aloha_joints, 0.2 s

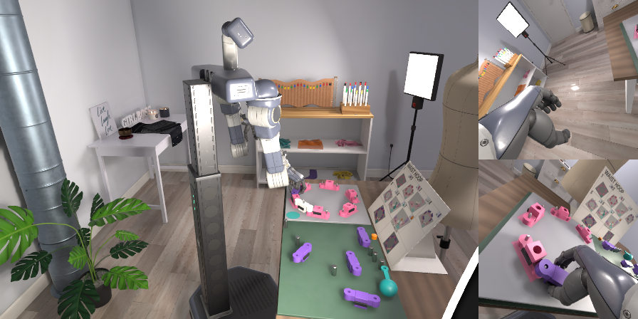R joints -34 18 -34 69 -25 -98 109, 365 31 46, 0 0 -100, 71 -70 0, 30, tips 14 22 124, 26 67 125, 8 68 125, -10 42 56, -22 42 51. L joints 33 13 39 109 26 -103 -59, 303 471 211, 0 0 -100, -100 -8 0, 49, tips 15 -15 124, 21 -79 125, 4 -79 125, -12 -79 122, -28 -81 109. Torso joints 692. Base. Camera -400 -1278 849, 31 87 -38, 94 -35 -4
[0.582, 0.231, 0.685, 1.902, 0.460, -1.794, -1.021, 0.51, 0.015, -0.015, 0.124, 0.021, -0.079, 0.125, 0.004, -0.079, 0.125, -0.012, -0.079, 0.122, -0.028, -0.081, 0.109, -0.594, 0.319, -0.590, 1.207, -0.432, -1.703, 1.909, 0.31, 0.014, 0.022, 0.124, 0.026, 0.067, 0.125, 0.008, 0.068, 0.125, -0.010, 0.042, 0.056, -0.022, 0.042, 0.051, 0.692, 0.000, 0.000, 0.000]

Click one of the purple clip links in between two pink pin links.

[0.584, 0.230, 0.686, 1.903, 0.462, -1.795, -1.022, 0.51, 0.015, -0.015, 0.124, 0.021, -0.079, 0.126, 0.004, -0.078, 0.125, -0.012, -0.079, 0.122, -0.027, -0.081, 0.109, -0.591, 0.316, -0.590, 1.226, -0.434, -1.712, 1.895, 0.16, 0.021, 0.070, 0.102, 0.021, 0.043, 0.116, 0.005, 0.045, 0.115, -0.010, 0.042, 0.057, -0.022, 0.042, 0.051, 0.692, 0.000, 0.000, 0.000]
